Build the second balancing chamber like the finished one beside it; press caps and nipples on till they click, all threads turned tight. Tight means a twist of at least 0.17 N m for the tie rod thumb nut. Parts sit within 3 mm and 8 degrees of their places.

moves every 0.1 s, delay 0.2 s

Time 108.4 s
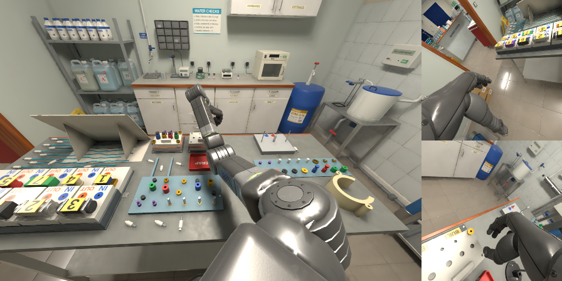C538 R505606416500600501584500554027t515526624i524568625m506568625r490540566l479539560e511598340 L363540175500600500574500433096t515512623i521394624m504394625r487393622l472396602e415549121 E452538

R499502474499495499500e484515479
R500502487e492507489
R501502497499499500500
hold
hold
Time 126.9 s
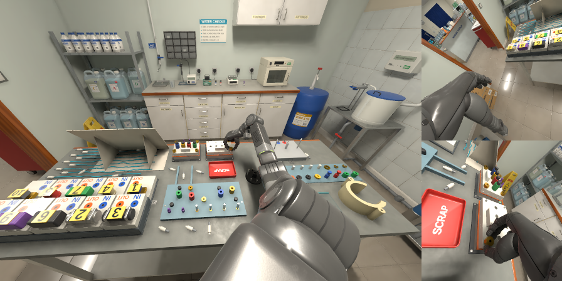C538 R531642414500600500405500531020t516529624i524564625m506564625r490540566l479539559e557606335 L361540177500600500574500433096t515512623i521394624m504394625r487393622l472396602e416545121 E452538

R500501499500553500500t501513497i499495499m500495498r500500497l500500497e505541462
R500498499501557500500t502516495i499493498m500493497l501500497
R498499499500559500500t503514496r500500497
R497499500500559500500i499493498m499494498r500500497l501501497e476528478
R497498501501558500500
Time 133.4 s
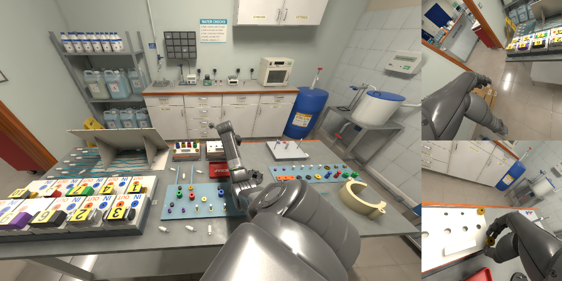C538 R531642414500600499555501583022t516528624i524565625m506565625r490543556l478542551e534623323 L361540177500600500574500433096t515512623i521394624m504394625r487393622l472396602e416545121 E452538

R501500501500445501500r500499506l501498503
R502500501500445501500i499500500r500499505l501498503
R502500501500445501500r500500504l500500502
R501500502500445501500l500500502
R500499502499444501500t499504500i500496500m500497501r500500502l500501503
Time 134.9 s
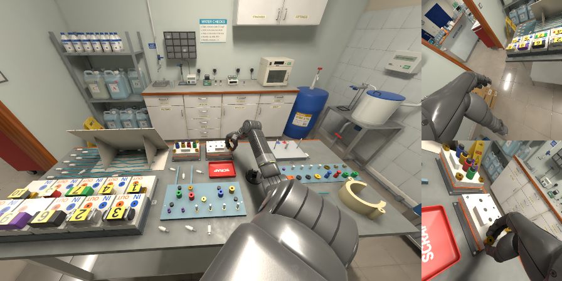C538 R531642414501600500445501584015t513532624i523562625m506562624r490540563l479539556e559617323 L361540177500600500574500433096t515512623i521394624m504394625r487393622l472396602e416545121 E452538

R499499502500558500500l500500498
R499499501500559499500
R498499501500560499500t504513496r500501498l500501498
R498499502500560499500
R499499502499559499500
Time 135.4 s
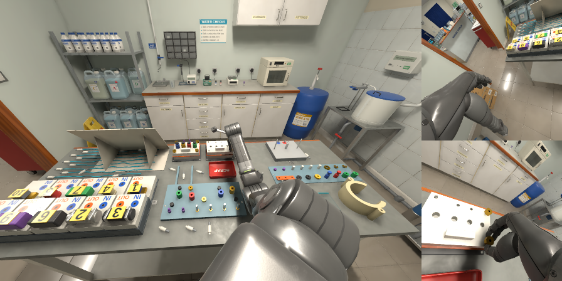C538 R531643414499600500545501589015t514531624i524561625m506560624r490540559l479540553e540624322 L361540177500600500574500433096t515512623i521394624m504394625r487393622l472396602e416545121 E452538

R499499502499558499500m500496498r499501499l500501499
R499498502500554499500
R499498502500549499500
R499498501499532499500t503508498i499496499m500497499
R500498501499498499500t501501500i500499500m500499500
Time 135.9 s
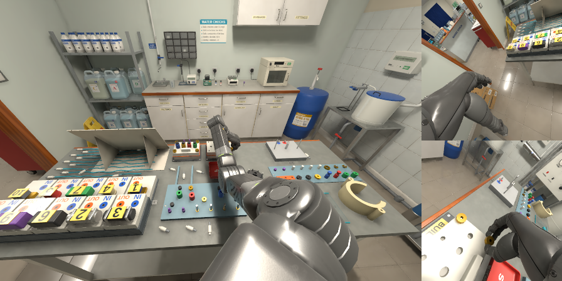C538 R532643414499600500600501508014t514532624i524561625m506561624r490542557l478542551e519610335 L361540177500600500574500433096t515512623i521394624m504394625r487393622l472396602e417545121 E452538

R500498501500469500500t500499500i500501500m500501500
R500499501500453500500t500498500
R500499501500445500500t500498500i500502500m500502500e532540469
R500499501500443500500t500497500i500502500m500502500
R500499501500442500500
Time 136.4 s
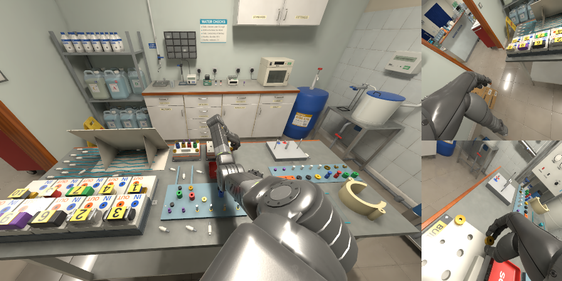C538 R531643414500600500598500520018t513530624i524563626m506563625r490542557l478542551e520613333 L361540177500600500574500433096t515512623i521394624m504394625r487393622l472396602e417545121 E452538

R500500501500442500500
R500500500500443500500t501500500i500501500r500500502l500499501e548508485
R501499500500442501500t501500500m500501500r500500503
R501499501500442501500i500501500r500499504l501497503
R501499502500443501500t501500500r500500502l501499505
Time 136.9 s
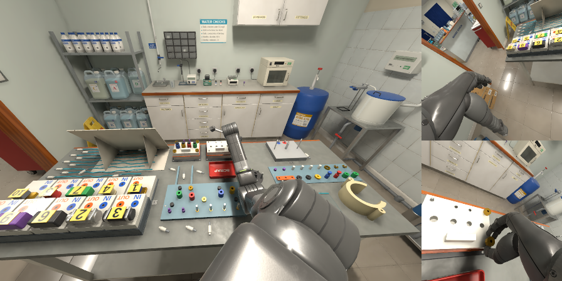C538 R531643414501600500533500595022t514528624i524565626m506565625r490542557l478541551e541624321 L361540177500600500574500433096t515512623i521394624m504394625r487393622l472396602e416545121 E452538

R500500501500442501500m500501501r501498504
R500500501499442501500l500500503e521473522
R501500502499444501500t500501501i500498500m501499501r500499505l500500504
R500499502499445501500t500504500i500495500m500495500
R500499502500446501500t500503500i500498500m500498500
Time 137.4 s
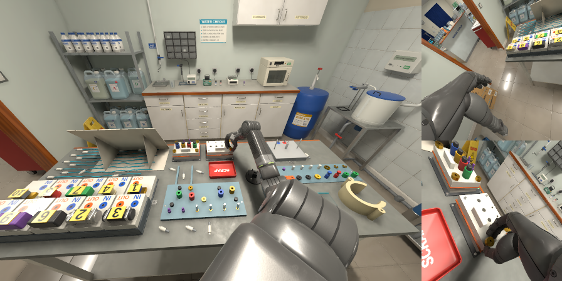C538 R531642414501600500434501575023t515528624i524566626m506566625r491540563l478540557e560615325 L361540177500600500574500433096t515512623i521394624m504394625r487393622l472396602e416545121 E452538

R500499501500474501500t500505499i499497499m500497499r500501500l501500500
R500498501500515501500t500510497i499496498m500497498r500501498l501500498
R499500500500544500500t500515495i499494498m500494497r500500497l501500497e509534468
R500499499500555500500r500500497
R499498500500558500500t503514496i499494498r500500497l501500497
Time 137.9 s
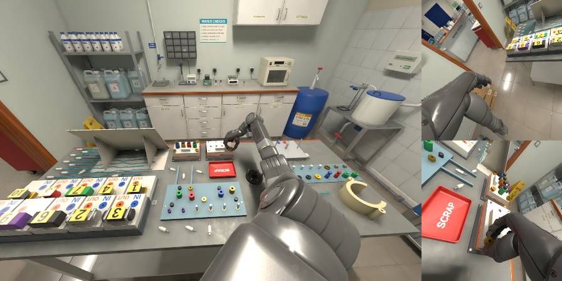C538 R531642414500600500405500530017t516529625i523561625m506562625r490540565l479539559e561604334 L361540177500600500574500433096t515512623i521394624m504394625r487393622l472396602e416545120 E452538

R498499501500558500500r500500497e485529476
R498499501500558500500t504512497m500495498r500500497l500500498
R498498501500559500500r500500497l500500498
R498498501500560499500
R499498502500559499500t505512496r500501497l500501498
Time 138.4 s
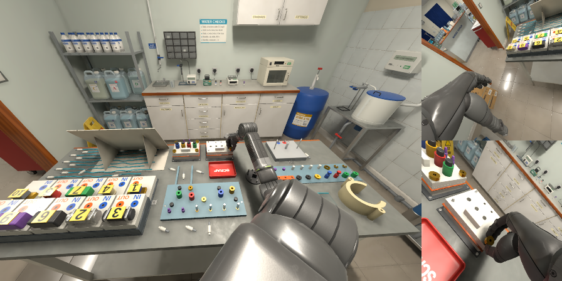C538 R531643414500600499474501597015t514532624i524561625m506561624r490540561l479540555e556620321 L361540177500600500574500433096t515512623i521394624m504394625r487393622l472396602e416545121 E452538

R499498502500558499500
R499498501500559499500
R498498502500559499500r499501499l500501498
R498498502500559499500
R499498502500556499500
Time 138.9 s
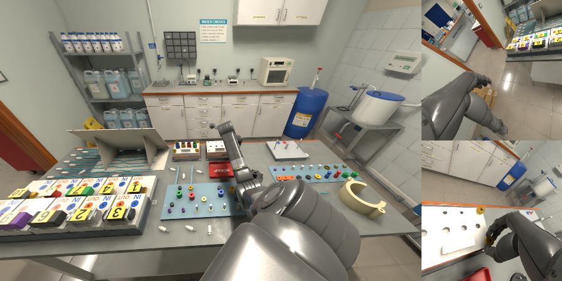C538 R532643414499600499571501571015t515531624i524561625m506561624r490541557l479541552e534622325 L361540177500600500574500433096t515512623i521394624m504394625r487393622l472396602e416545121 E452538

R499498502500552499500t504513497r500502499
R499498502500547499500
R499497502500531499500
hold
R500498501
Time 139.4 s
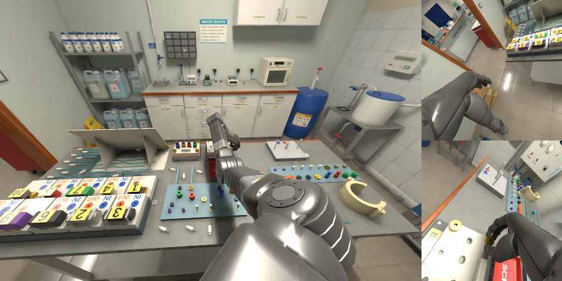C538 R531643414499600500599501483014t515532624i524561625m506561624r490543556l478541551e517603340 L361540177500600500574500433096t515512623i521394624m504394625r487393622l472396602e416545121 E452538

R500498501500501500500
hold
Rt505511497i498492498m499494498
R500498501500497500500t503507498i499495499m500496499
R500498501500491500500t500501500i500499500m500499500
